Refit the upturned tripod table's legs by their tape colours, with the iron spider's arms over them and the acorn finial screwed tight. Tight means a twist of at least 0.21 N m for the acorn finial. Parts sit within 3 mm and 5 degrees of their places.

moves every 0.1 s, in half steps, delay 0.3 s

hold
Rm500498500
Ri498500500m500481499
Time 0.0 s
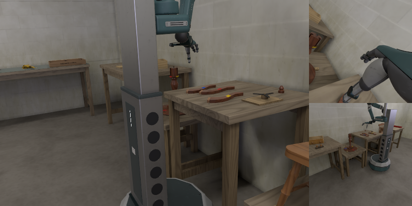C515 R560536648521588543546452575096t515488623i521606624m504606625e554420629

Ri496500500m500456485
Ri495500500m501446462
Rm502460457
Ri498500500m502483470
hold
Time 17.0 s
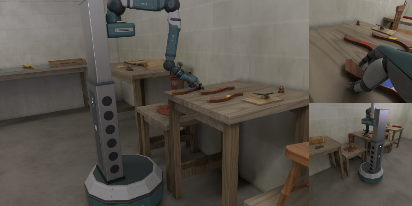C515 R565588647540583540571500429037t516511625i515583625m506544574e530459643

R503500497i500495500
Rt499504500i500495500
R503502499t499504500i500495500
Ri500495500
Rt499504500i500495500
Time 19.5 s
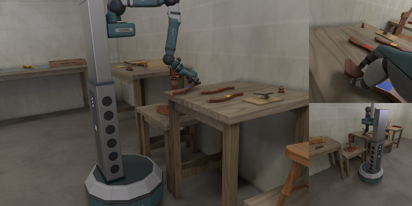C515 R561577651529589536579499439017t516522624i516564625m506544567e530445646

R458432512479472512500i501494498m500500499
R457434503480474510500
R458436495478474510500i501494499
R459440485476474509500
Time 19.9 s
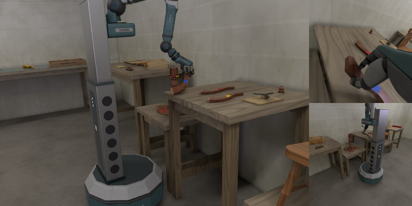C515 R552562654514595526590499456016t516523624i515564625m507544567e526426649

R459442477476474509500
R462446467475476507500
R467450458475478507500
R474454444475484505500
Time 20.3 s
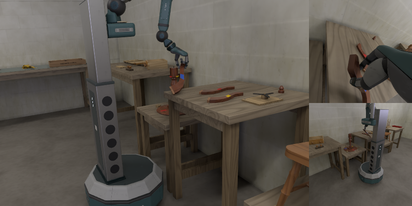C515 R542550651503599511597500474016t516523624i515564626m507544567e518410648

R480458429480492504500
R485466414486506504500
R491472407493518502500
R491472415497522501500
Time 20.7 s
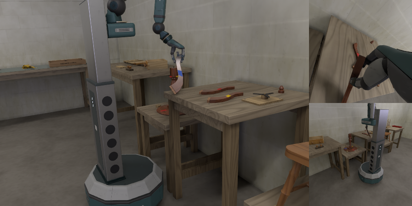C515 R536540639500600494599500486015t516523624i515564626m507544567e509399641

R490468432500520500500
R492466453500514500500
R492468472498508499500
R496482486
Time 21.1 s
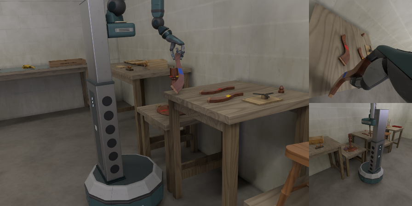C515 R534533622498600492596500473015t517523624i515563626m507544567e500393633

R497494495
hold
hold
R503496524501492509500t500507499i501493498
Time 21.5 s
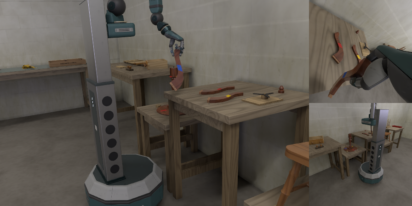C515 R533529618498600492595500470015t517523624i515563626m507544567e496389633

R507492550505482518500t501514497i502487496
R511488579506470527500t501521495i503480493m500501499
R517486600505464531500t501521494m500501498
R530486606504460528500t501521494i503479492m500501497
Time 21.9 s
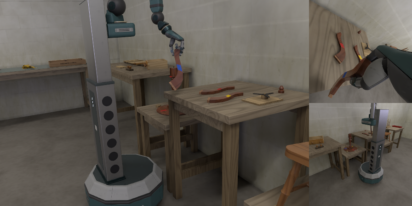C515 R534529623492599493597506476014t517524624i516563625m507544567e495387636

R542486606503460524500
R551486606500462521500
R552486607499462516500
R549486610498464514500
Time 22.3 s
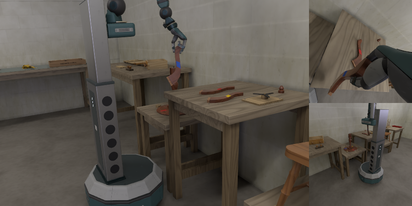C515 R539526643474596490596526504014t517525624i515563625m507545564e494385648

R542488612498464514500
R535488614498464514500
R529488614496466513500
R522488616496468513500
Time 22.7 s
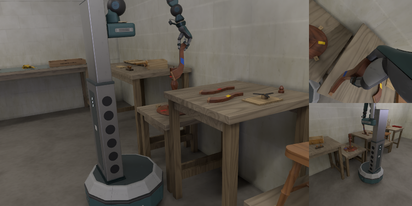C515 R548523664467592481588537529014t517525624i515563625m507545563e498387659

R516490616496468511500
R510490616496468511500
R502490614494468511500
R496490612494468511500
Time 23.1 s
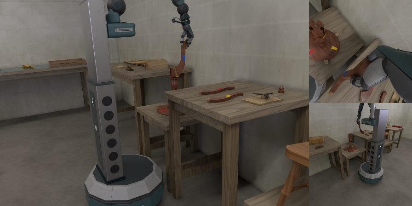C515 R553520688464588470574546548014t517525624i515563625m507545563e500391671

R492490613494468511500
R486490611494470511500
R482490612494472511500
R478490610493472508500
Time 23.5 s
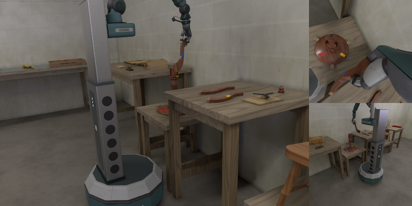C515 R553518711466584458557554562014t517525624i515562625m507545563e501396684

R477490608493472508500
R477490606496472507500
R479490607496474505500
R481492607497476503500
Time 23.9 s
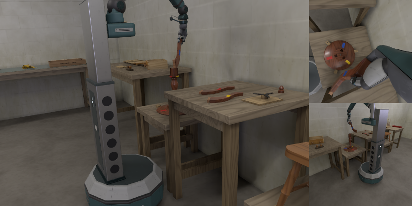C515 R548516734470579447539561569014t517525624i515562625m507545563e500403697

R483492608499478502500
R483494608500478500500
R482496603500480500500
R482500591500482500500
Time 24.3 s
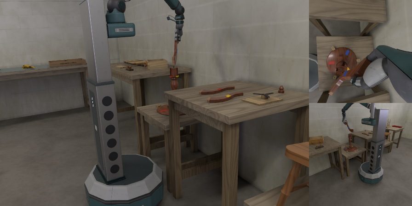C515 R544514757478577440524563574014t517525624i515562625m507545563e498414709

R485506575500486500500
R490518545500492500500
R496528520
R501520504
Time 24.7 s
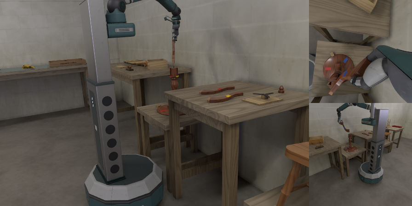C515 R541514777486577438513564576014t517525624i515562625m507545563e496429720

hold
hold
hold
hold
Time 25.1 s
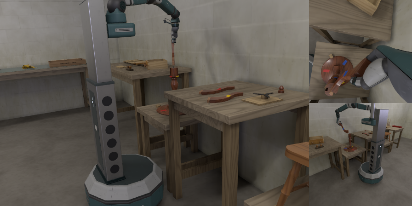C515 R540518779487577438512564576014t517525624i515562625m507545563e496434721

R501502498500498500500
R501506498
R503510499497498501500
R504514499497498503500
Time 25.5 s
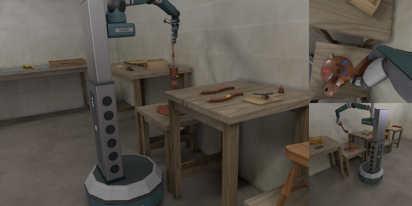C515 R541518779487577438512563576014t517525624i515562625m507545563e496434721

R504512499
R503508499497498501500
hold
hold
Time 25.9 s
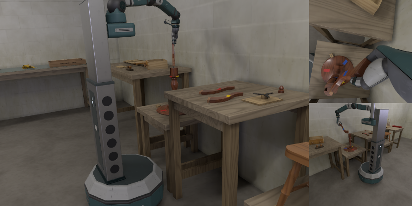C515 R541521779487576437510565576014t517525624i515562625m507545563e497438722

R500500500t500521494i504479492m500500499
R500500500
hold
hold
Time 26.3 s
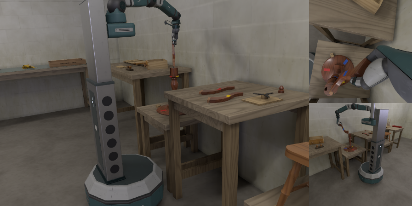C515 R541521779487576436509565575014t517525624i515562625m507545563e497439722

hold
R497500501
R496500501
R494500500500498500500
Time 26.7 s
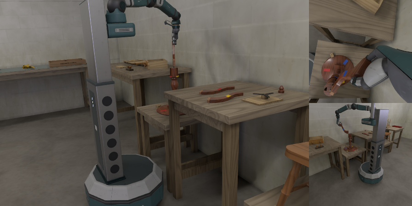C515 R541521779487576436509565575014t516525624i516562625m507545562e497439722

R494498500
hold
hold
hold
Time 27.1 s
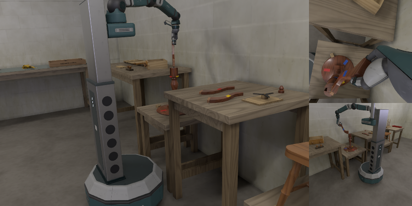C515 R540521779488576436509565575014t516525624i516562625m507545562e496438722

hold
Rt502521494
hold
hold
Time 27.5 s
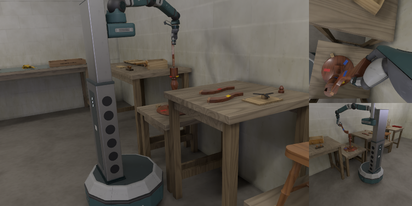C515 R540521779488576436509565575014t516525624i516562625m507545562e496438722

R496502499
hold
R496502499
R498502499
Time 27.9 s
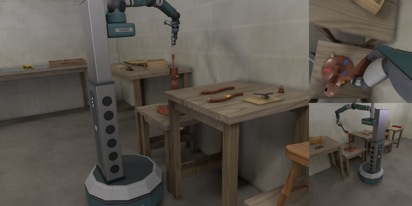C515 R540522779488576436509565575014t516525624i516562625m507545562e496438722

R500504500t503521494
R500506500
R500508500
R500512500
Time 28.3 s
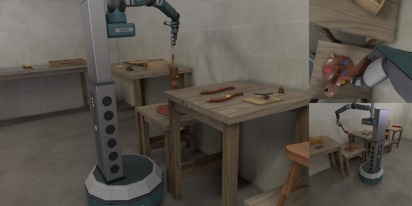C515 R540522779488576436509565575014t516525624i516562625m507545562e496438722

R500514500
R500514500
hold
R499504497
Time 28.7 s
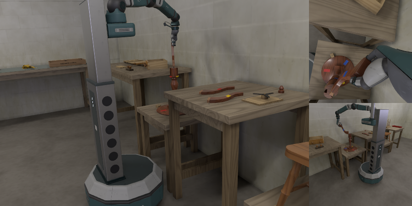C515 R540525779488576436509565575014t518525624i516562625m507545562e496440723

hold
hold
Rt501516496i502485495
R502502501t500505499i500495499
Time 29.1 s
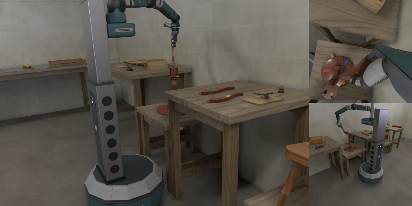C515 R540526779488576436509565575014t518525624i516562625m507545562e496440723

R504504499t500499500i500501500
R505504497t500499500
R506504495500502500500
R505504497
R505504497
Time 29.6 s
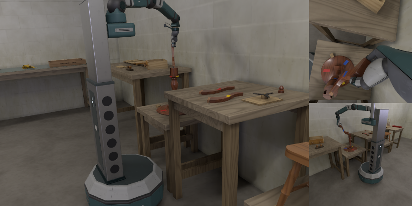C515 R540527779488576436509565575016t518523625i516564626m507545562e497442723

R504506499
R503510499
R501510498
R500510500i500498499
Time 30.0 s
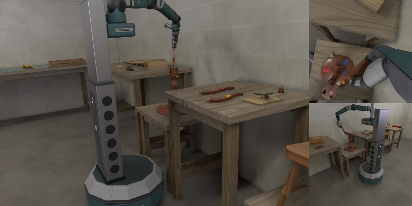C515 R541528779487576436509565575017t518523625i516565626m507545562e497443722

R500510500
R500510500i500498499
R500508500t500501500
R500510500t498505499m500499511
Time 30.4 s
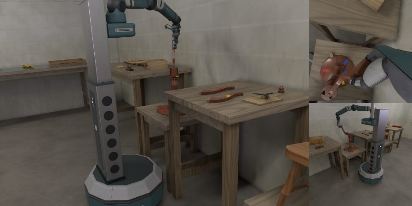C515 R541530778487576436509565575017t518523625i516565625m507545562e497445723

R500510500t498511498i500493498m500499509
R500512500t499516496i501487496m500500504
R500510500i502485496m500500497
R500510500t501513497i502487496
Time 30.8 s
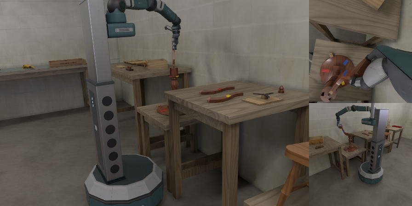C515 R541532779487576436509565575015t517524624i516565625m507543568e497447723

R500508500t501511498i502489497m500500497
R501510498t500509498i501491498m500500497
R501510498t500507499i501493499m500500497
R500510500t500505499i501495499
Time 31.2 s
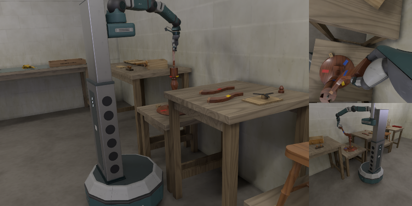C515 R541534779487576436509565575013t516526624i515564625m507544568e498449723

R500510500t500503500i501496499m500501499
R500510500t500502499i500497499m500500501
Ri500498499m500500503
Rt500502500i500499500m500500504
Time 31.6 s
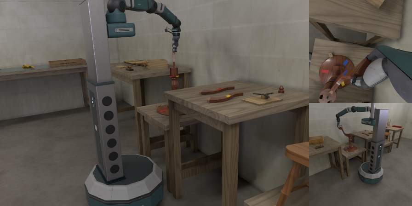C515 R541537778487576436509565575014t516525624i516565625m507544565e498450723

Rt500503500i500496499
Rt500506499i501492498
Rt500504499i500494498m500500499
Rt500501500i500499500m500500499
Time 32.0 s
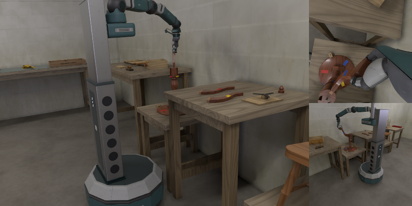C515 R541538779487576436509565575015t516525624i515566625m507544568e498451723

R502500501t500499500i500502500
R504498501t500497500i500504500
R508496500503502499500t500495500i500506500
R527486500506504495500t499486500i500518500m500500502
R546474500508506494500t499489500i500517500m499499505
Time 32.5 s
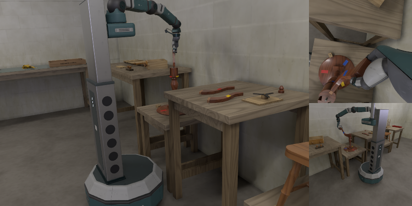C515 R542538779487576436509565575017t516523624i515567625m507544567e498452723

R537456501506504495500i500510500m499500505
R516438501i500501500m500500504
R502426501500502500500
R500430500497502501500
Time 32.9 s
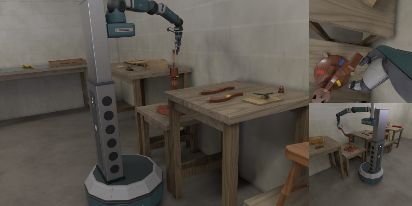C515 R549532779488579440514562578037t515512624i515585625m506543572e500451721

R501458498m500500501
hold
R500498500
hold
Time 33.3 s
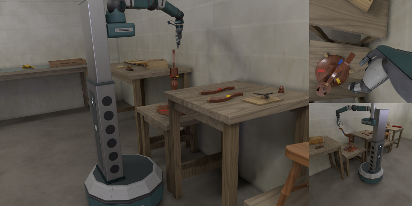C515 R549519779487578439514562577038t515511624i515583625m507544574e500445721

R503500497
R520508483503510497500
R542516465506524494500
R564524443509536490500
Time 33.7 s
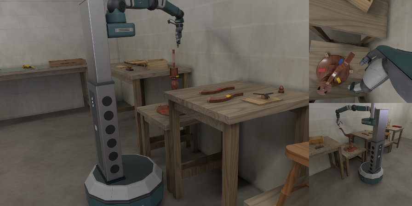C515 R549519779487578439514562577038t515511624i515583625m506544574e500445721

R578530426512544489500
R583532417514548488500
R580532412514548488500
R576532411514548488500
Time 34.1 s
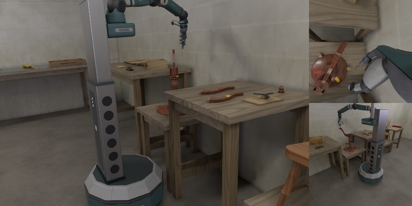C515 R561524768478583449536556575038t515511624i515583625m506544574e506437714

R573532408514548488500
R570532405514548488500
R565532401514548488500
R562532398514546488500
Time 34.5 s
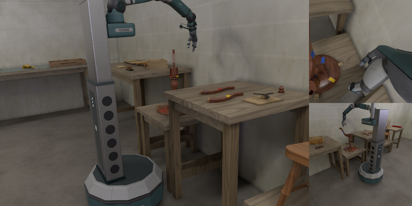C515 R577532751470590467565544561038t515511624i515583625m506544574e513430702

R558532397515546486500
R554534393515546486500
R549534392515546486500
R545534390517546486500
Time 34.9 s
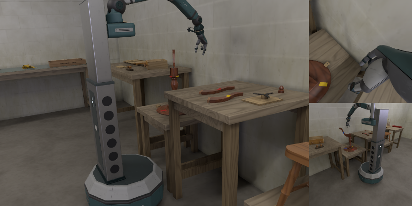C515 R591539730470595488587532538038t515511624i515583625m506544574e519428691

R542534387517546486500
R536534386517544486500
R532534384515544486500
R528534383515544486500
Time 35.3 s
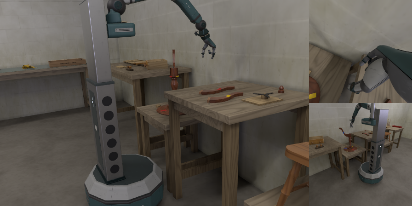C515 R601546709479597509598520509038t515511624i515583625m506544574e523428679

R522534383517544485500
R518534384516542484500
R514534383516542484500
R510534382516542482500
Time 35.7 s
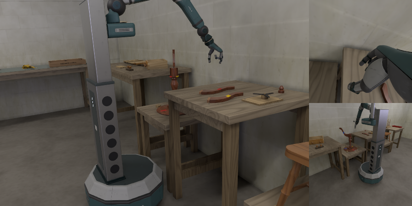C515 R608553685495597525597511479038t515511624i515583625m506544574e527431667

R506536380516542482500
R502536381516540482500
R497534384516538482500
R493532397514534483500
